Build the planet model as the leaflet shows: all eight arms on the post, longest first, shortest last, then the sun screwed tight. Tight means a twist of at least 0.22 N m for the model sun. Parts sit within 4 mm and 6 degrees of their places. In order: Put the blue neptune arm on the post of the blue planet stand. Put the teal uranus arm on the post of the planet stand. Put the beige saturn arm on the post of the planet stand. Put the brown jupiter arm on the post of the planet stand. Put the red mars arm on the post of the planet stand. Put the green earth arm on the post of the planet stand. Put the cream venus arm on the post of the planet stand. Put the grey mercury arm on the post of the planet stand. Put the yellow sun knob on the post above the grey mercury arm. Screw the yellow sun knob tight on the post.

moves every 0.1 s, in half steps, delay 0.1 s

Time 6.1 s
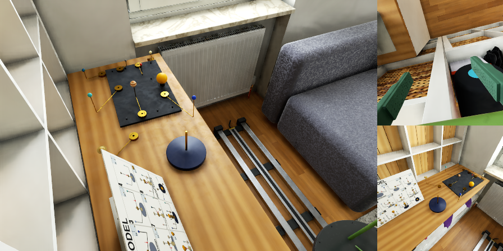C548 R502619187500600500542500409104e590498236

hold
R501502506
R504504519
R510506536501502495500
R516508558505504490500
R520512576507506484500
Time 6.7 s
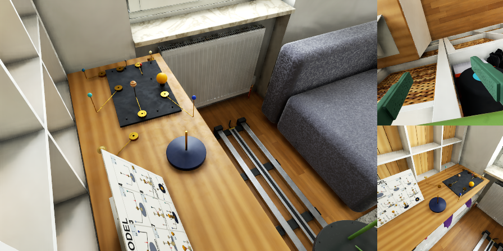C548 R503619191502600501542500409104e589497238

R526512590508506481500
R525512597509506480500
R526514598510506478500
R526514598510508478500
R527516600508508479500
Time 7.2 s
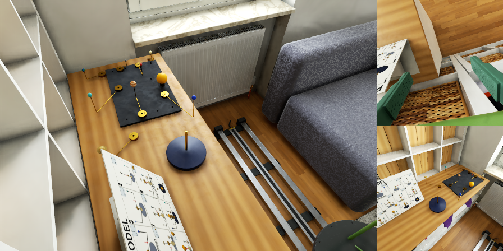C548 R510623218521598508536500407104e586496249

R527514591507506480500
R522512580506506483500
R515510561506504487500
R512504539
R507502519
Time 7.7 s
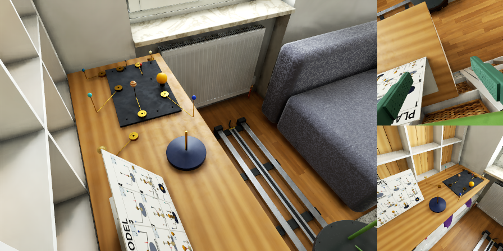C548 R516627239535593511531500405104e581497260

R502500508
hold
hold
hold
B500498498
B500491492
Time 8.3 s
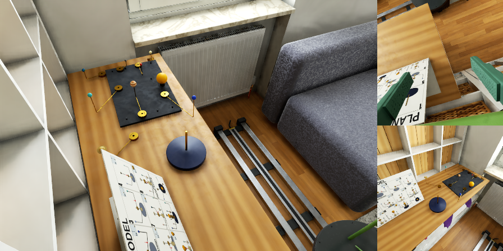C548 R517627241535593512531500405104e581496261

B500481483
B500472474
B500463467
B501456460
B503449454
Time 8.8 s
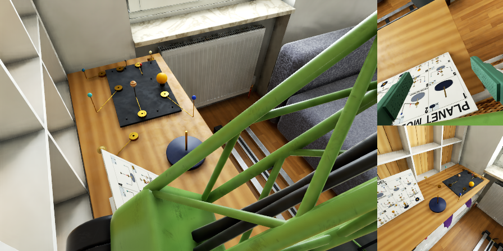C548 R506627271536593509522500403104e573496282

B505443449
B508438445
B511436442
B514434441
B517435441
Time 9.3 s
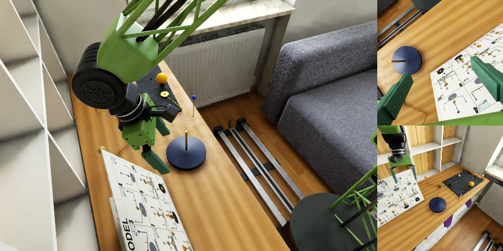C548 R489627337537593502504500400104e556496339

B519436441
B521440443
B523445447
B523451451
B522457456
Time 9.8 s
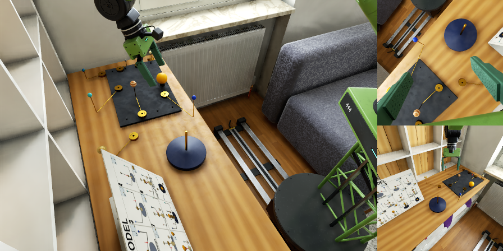C548 R477627422537593493480500402104e544496403

B520464463
B517472471
B512480478
B508488486
hold
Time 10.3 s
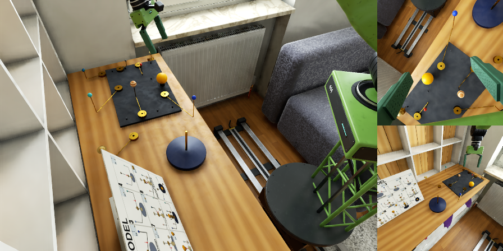C548 R476627462536593489470500405104e540496441

hold
hold
hold
hold
hold
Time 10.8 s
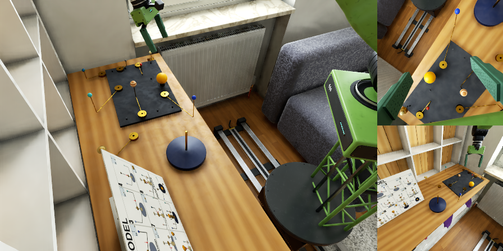C548 R476627464535593489469500405104e540496443

hold
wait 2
R506504506500498500500
R511512514500494500500
R511536514500488500500
R506562510500480500500
